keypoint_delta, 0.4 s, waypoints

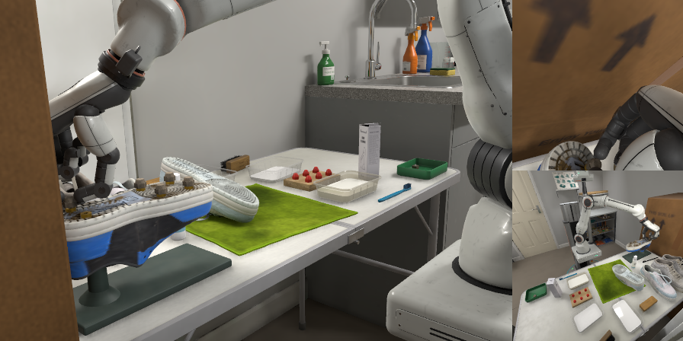R -272 214 682, -3 100 1, -100 -3 -1, 2, tips 24 48 154, 26 82 156, 9 62 98, -14 58 87, -31 57 79. Base. Camera 1072, -1 24 97, 100 3 0

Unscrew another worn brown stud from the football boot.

R498501502496500501507500489t501503499i501496498m500500500r500500500l501500501 B500500500
